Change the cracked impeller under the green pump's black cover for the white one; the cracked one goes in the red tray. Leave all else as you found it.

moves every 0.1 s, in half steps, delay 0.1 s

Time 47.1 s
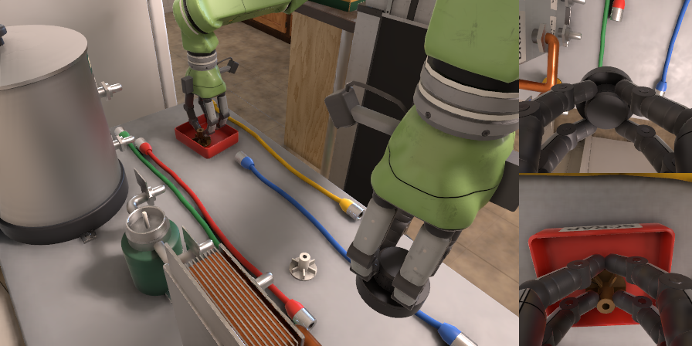C540 R472616434500600500570500429000t518493646i518507646m482513646r482486647e531544482 L530563299500600500568500573014t520515646i518485646m482485646r482517646e567527362

Lt499493498i499510497m499510496r499488496
Rt500500499i500499499m500496498r500504498 Lt499491497i499512496m499513495r499485495
Rt500492500i500507500m500503499r500497499 Li499513495m499514494r499485494
R501502503t500484501i500517501m500510500r500490500 Lt499493497i499512495m499513495r499486495
Rt500482501i500519501m500513501r500488501 Lt499495498i499510496m499510496r499489496
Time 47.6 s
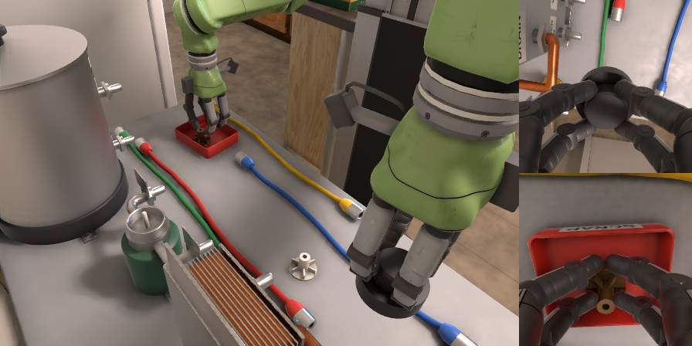C540 R472616434500600500570500429000t518491646i518507646m482514646r482486646e531544483 L530563299500600500568500573013t520514646i518485646m482485646r482516646e567527362

Rr500490501 Lt499496498i499508497m499508497r499491497
Lt499497499i499507498m499507497r499492497
Rm500502500 Li499506498m499507498r499492498
Lt499495498i499508497m499508497r499491497
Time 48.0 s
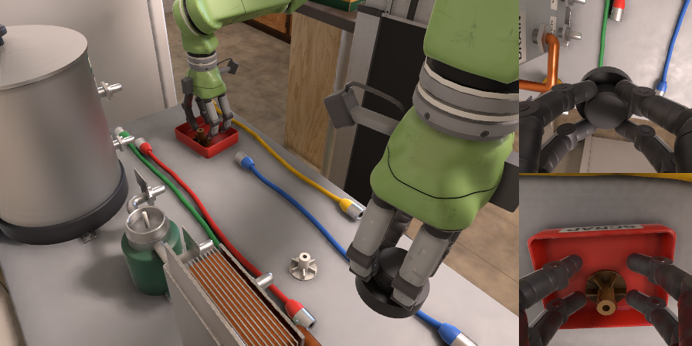C540 R472616434500600500570500429036t518474647i518526647m482526647r482474647e531544482 L530563299500600500568500573014t519515646i518485646m482485646r482517646e567527362

Li499508497m499509497r499490497
Li499508498m499508497r499490497
R502486501 Li499507498m499508497r499490497
R503464497
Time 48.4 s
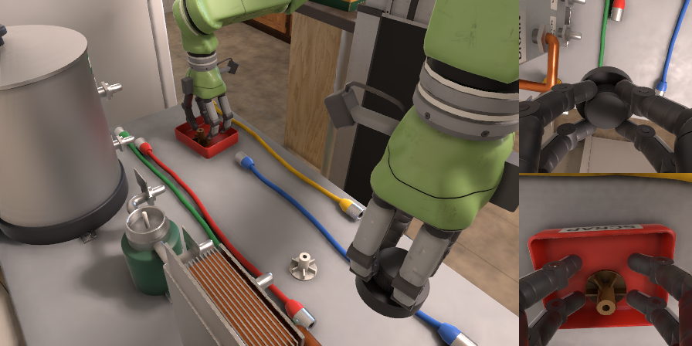C540 R472616434500600500570500429036t518474647i518526647m482526647r482474647e531544482 L530563299500600500568500573014t519515646i518485646m482485646r482517646e567527362

R516456476 Lt499496498i499508497m499508497r499491497
R536464441 Li499507497m499508497r499491497
R550476416
R556486406 Lt499494498i499509497m499509496r499489496
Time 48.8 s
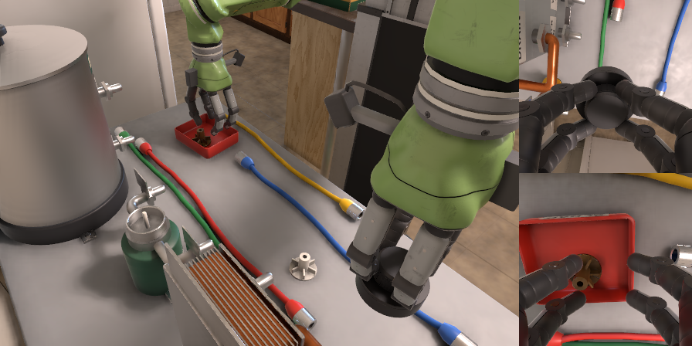C540 R477608425499600500570500429036t518473647i518526647m482526647r482474647e530542482 L530563299500600500568500573014t519515646i518485646m482485646r482517646e567527362

R557490404 Lt500492498i499512496m499513495r499486495
R557492404 Lt500491497i499513495m499514494r499485494
R558494402 Li499513495m499513494r499485494
R558496402 Lt499494498i499510497m499510496r499488496
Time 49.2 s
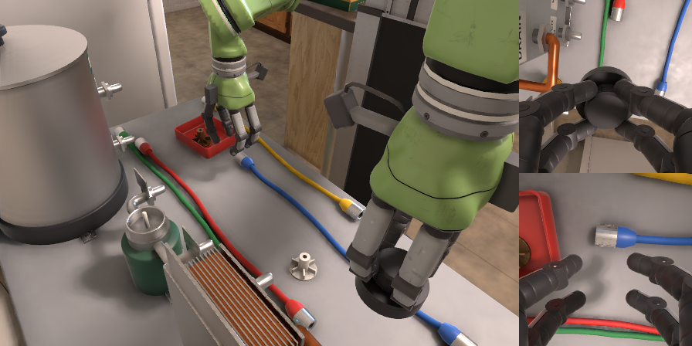C540 R488606404499600501570501429036t518473647i518526647m482526647r482474647e524541475 L530563299500600500568500573013t520514646i518485645m482485646r482516646e567527362

R559498405 Lt499497499i499507498m499507498r499491497
R559496405 Lt499498499i499506498m499506498r499493497
R558496402 Li500505498m500505498r500495498
R558498402 Lt499499499i500503499m500503499r500496499
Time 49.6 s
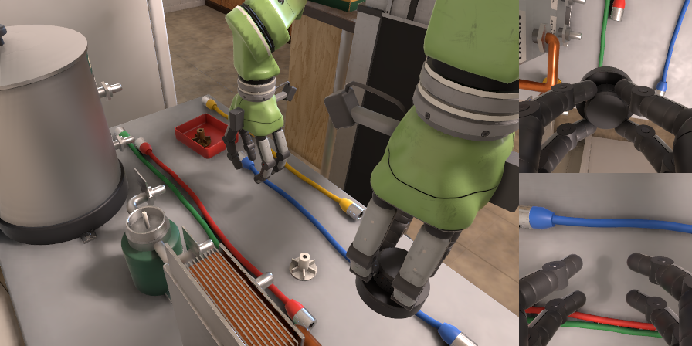C540 R499606386499600501570501429036t518473647i518526647m482526647r482474647e520539460 L530563299500600500568500573014t520515646i518485646m482485646r482516646e567527362

R557500404
R557502404 Lt499496499i500507498m500507498r500492498
R557504404 Lt499493498i500510497m500511496r500488496
R556506406498500499500 Lt499492497i500512496m500512495r500486495
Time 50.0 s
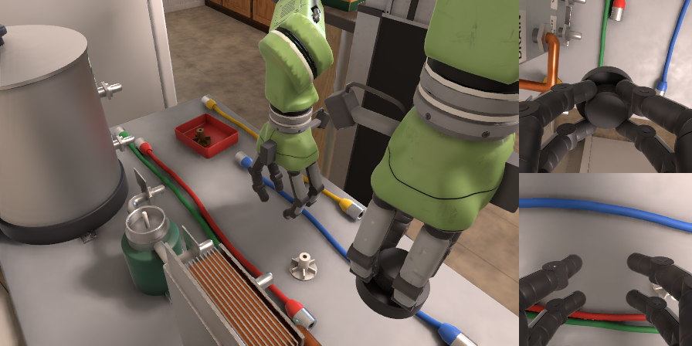C540 R513607362500600501570501429036t518473647i518526647m482526647r482474647e520535441 L530563299500600500568500573015t520515646i518485646m482485646r482517646e567527362

R548512420 Lt499494497i500510496m500510495r500488495
R535518443 Lt499496498i500507497m500508497r500491497
R519518467 Lt499498499i500505498m500506498r500493498
R507508488 Lt499496499i500507498m500507498r500492498
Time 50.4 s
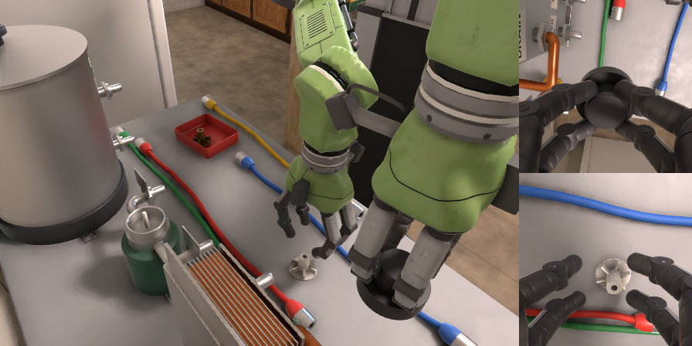C540 R522610347500600501570501429037t518473647i518526647m482526647r482474647e523529423 L530563299500600500568500573014t520515646i518485645m482485646r482517646e567527362

Lt499494498i500510497m500511496r500489496
Lt499493497r500488495
Lt499494498i500509497m500510496r500489496
Lt499495498i500507497m500508497r500491497
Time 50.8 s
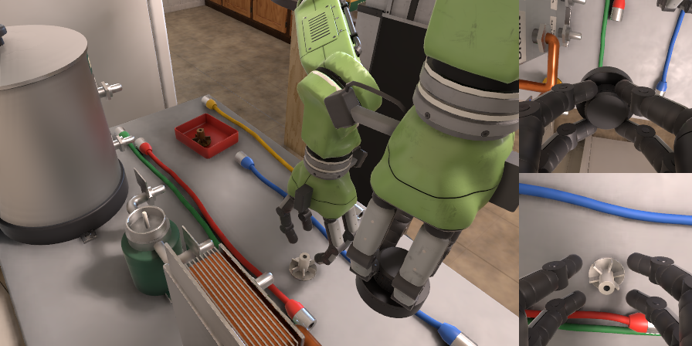C540 R522611346500600500570500429037t518473647i518526647m482526647r482474647e524529421 L530563299500600500568500573014t519515646i518485646m482485646r482516646e567527362

Lt499496498
R499500502 Lm500507497r500492497
R499500502 Li500506498
Lt499494498i500509497m500510496r500489496
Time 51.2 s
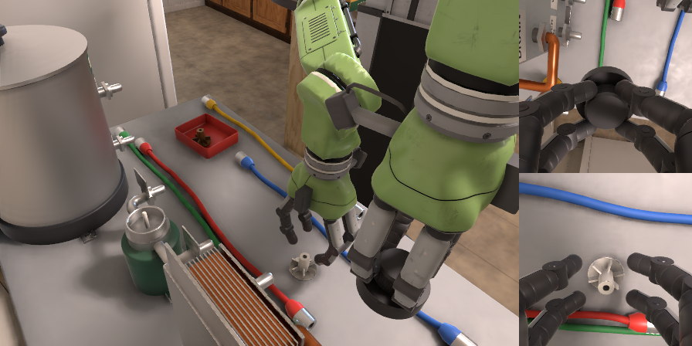C540 R522611346500600500570500429037t518473647i518526647m482526647r482474647e524529421 L530563299500600500568500573014t519515646i518485645m482485646r482517646e567527362

Lt499492497i500513495m500514494r500485495
Lt499490497i500515495m500515494r500484494
Rt500503500i500497500m500497500r500503500 Lt499491497i500514495
R501506503t500505500i500495500m500495500r500506500 Lt499492497i500513495m500514494r500486495
R500516504t500505500i500495500m500495500 Lt499494498i500510497m500511496r500488496
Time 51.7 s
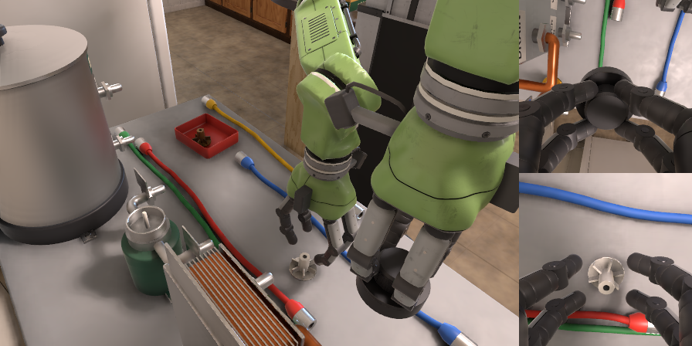C540 R522611346500600500570500429036t518474647i518526647m482526647r482474647e524529421 L530563299500600500568500573013t520514646i518486645m482485646r482516646e567527362

R500522504t500505500i500495500m500495500r500506500 Lt499496498i500507497m500508497r500491497
R501520503t500505500i500495500m500495500r500506500 Lt499497499i499505498m499506498r499493498
R501516503t500505500i500495500m500495500r500506500 Lt499498499i499504499m499505498r499495498
R501510503t500505500i500495500m500495500r500506500 Lt499498499i499503499m499504498
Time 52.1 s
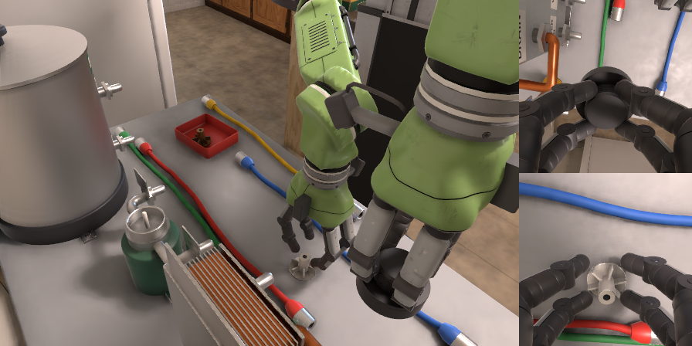C540 R522615346500600500570500429025t518480647i518521647m482521647r482480647e524530420 L530563299500600500568500573014t520515646i518485646m482485646r482516646e567527362

Rt500505500i500495500m500495500r500506500 Li499504499m499505498
Rt500505500i500495500m500495500r500506500 Lt499497499i499506498m499506498r499493498
Rt500505500i500495500m500499500r500501500 Lt499494498i499509497m499510497r499490497
Rt500505500i500495500r500500499 Lt499493497i499510496m499511496r499488496
